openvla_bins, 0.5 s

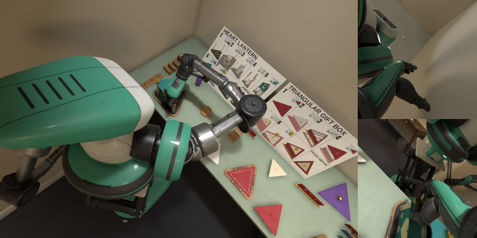R -21 -92 924, -11 40 91, -57 72 -38, 11, tips 19 29 106, 17 66 108, 6 45 71, -10 41 64, -21 40 58. L -485 -137 772, -46 -84 -29, -68 12 73, 96, tips 15 12 123, 21 -106 124, 4 -106 125, -13 -107 122, -28 -104 102. Base. Camera 945, 10 -38 -92

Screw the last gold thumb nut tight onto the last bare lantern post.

128 128 128 128 128 128 17 116 132 127 138 123 128 128 128 128 128 128 128 128 128 128 128 128 128 128 128 128 255 128 128 128 128 128 128 128 128 128 128 128 128 128 128 128 128 128 128
